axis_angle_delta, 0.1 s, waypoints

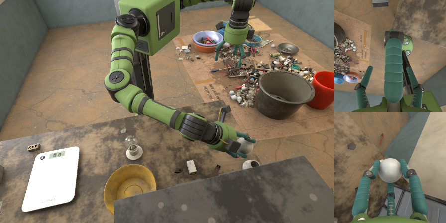R 660 -363 115, 61 50 -61, 47 39 79, 52. L 475 -51 209, 0 0 -100, 0 -100 0, 102. Camera 643 -770 669, -39 55 -74, 84 54 -4

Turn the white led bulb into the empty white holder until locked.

right position: 5.2 -0.2 -1.1; rotation: -0.52 -0.42 -0.74 0.7; gripper: 4.2
left position: 0.0 0.0 0.0; rotation: -0.08 0.99 -0.15 0.1
